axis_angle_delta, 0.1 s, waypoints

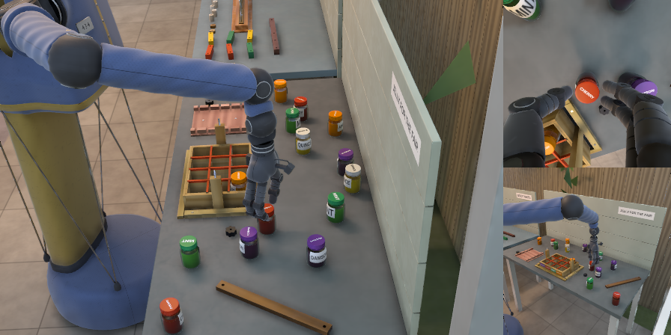R 818 -419 91, 0 -1 -100, -25 -97 1, 50, tips 0 -37 177, 15 36 178, -15 36 178. Base. Camera 1214 -1734 1185, -25 78 -58, 96 27 -6

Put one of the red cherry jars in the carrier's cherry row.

position: 0.0 0.0 -0.5; rotation: 0.07 -0.33 0.94 0.6; gripper: 4.3; thumb: 0.0 0.4 0.0; index: 0.0 -0.4 0.0; middle: 0.0 -0.4 0.0
base: 0.0 0.0 0.0
